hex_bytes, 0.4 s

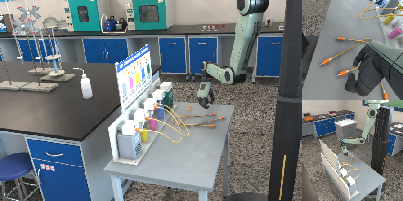R 321 828 1760, 29 95 7, -68 26 -69, 13, tips 22 33 128, 23 79 130, 8 53 89, -13 49 80. Base. Camera 895, -3 39 92, 100 9 0

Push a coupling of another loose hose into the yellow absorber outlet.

7A080980680478644FE12800800800800800800800800800800800800800800800
